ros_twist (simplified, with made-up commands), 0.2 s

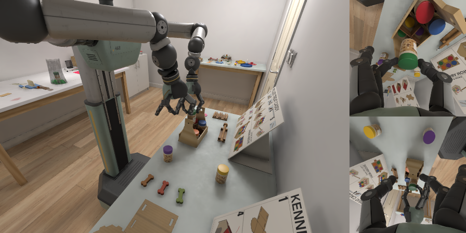R 522 -151 260, 17 30 -94, -97 -10 -20, 52, tips 0 -35 145, 23 102 130, 0 34 146, -23 102 130. L 506 22 177, 17 -28 -95, 86 50 1, 38, tips 0 29 145, 23 -78 145, 0 -26 146, -23 -78 145. Base. Camera 732 -660 566, -37 78 -51, 90 44 2

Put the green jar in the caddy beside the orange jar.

right_twist: {linear: {x: 0.000, y: -0.002, z: 0.000}, angular: {x: 0.00, y: 0.00, z: 0.00}}
right_gripper: {position: 0.052}
right_thumb: {thumb_x: 0.000, thumb_y: 0.000, thumb_z: 0.000}
right_index: {index_x: 0.000, index_y: 0.000, index_z: 0.000}
right_middle: {middle_x: 0.000, middle_y: 0.000, middle_z: 0.000}
right_ring: {ring_x: 0.000, ring_y: 0.000, ring_z: 0.000}
left_twist: {linear: {x: -0.055, y: -0.045, z: -0.038}, angular: {x: -0.01, y: -0.04, z: 0.07}}
left_gripper: {position: 0.023}
left_thumb: {thumb_x: 0.000, thumb_y: 0.000, thumb_z: 0.000}
left_index: {index_x: 0.000, index_y: 0.000, index_z: 0.000}
left_middle: {middle_x: 0.000, middle_y: 0.000, middle_z: 0.000}
left_ring: {ring_x: 0.000, ring_y: 0.000, ring_z: 0.000}
cmd_vel: {linear: {x: 0.000, y: 0.000}, angular: {z: 0.00}}
